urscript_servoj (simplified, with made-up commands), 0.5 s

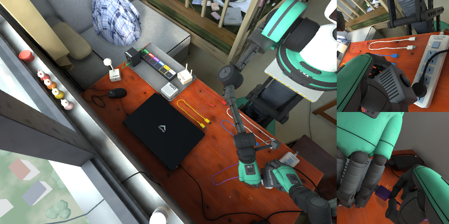R joints 66 6 -51 70 62 -64 4, 578 124 95, -19 28 -94, 70 71 7, 0, tips 17 36 106, 19 52 109, 6 44 66, -10 41 59, -22 41 53. L joints 96 39 -90 68 123 -98 -107, 520 186 121, 2 0 -100, 74 67 1, 69, tips 17 -6 124, 22 -90 126, 5 -90 125, -12 -90 122, -27 -92 108. Torso joints 212. Base. Camera 843 -87 878, -27 -31 -91, -70 71 -3
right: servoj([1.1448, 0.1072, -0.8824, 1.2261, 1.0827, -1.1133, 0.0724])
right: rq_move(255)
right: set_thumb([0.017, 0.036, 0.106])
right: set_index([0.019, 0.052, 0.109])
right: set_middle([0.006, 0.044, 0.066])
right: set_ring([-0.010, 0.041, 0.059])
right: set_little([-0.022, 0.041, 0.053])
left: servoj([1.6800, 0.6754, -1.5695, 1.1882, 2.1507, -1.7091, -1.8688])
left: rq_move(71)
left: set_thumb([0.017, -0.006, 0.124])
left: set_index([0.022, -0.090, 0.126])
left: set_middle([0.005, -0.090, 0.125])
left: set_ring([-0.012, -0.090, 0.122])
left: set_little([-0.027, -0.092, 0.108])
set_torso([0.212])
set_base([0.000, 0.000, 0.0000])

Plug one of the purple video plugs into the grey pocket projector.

right: servoj([1.1332, 0.1085, -0.8904, 1.2582, 1.0681, -1.1139, 0.0991])
right: set_thumb([0.018, 0.044, 0.103])
right: set_index([0.020, 0.045, 0.104])
right: set_middle([0.006, 0.045, 0.064])
right: set_ring([-0.010, 0.042, 0.056])
right: set_little([-0.022, 0.042, 0.052])
left: servoj([1.6813, 0.6756, -1.5681, 1.1899, 2.1516, -1.7067, -1.8672])
left: rq_move(111)
left: set_thumb([0.018, -0.067, 0.103])
left: set_index([0.020, -0.054, 0.120])
left: set_middle([0.005, -0.072, 0.122])
left: set_ring([-0.012, -0.081, 0.121])
left: set_little([-0.026, -0.091, 0.109])
set_base([0.000, 0.000, 0.0001])
